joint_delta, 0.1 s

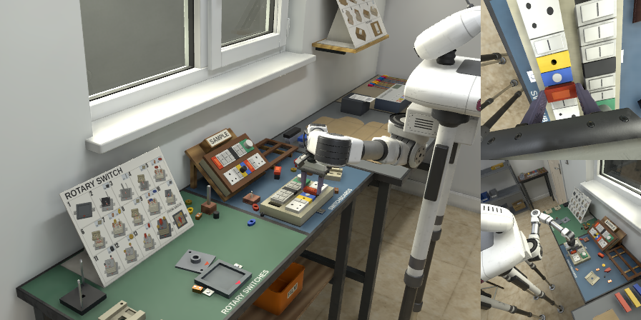R joints -72 104 96 141 86 75 25, 547 10 70, 1 0 -100, 100 -7 1, 54. Torso joints 665. Base. Camera -41 1643 971, 43 -80 -42, -87 -49 3

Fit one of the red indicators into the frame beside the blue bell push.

R507490526497523492495490 B500500500
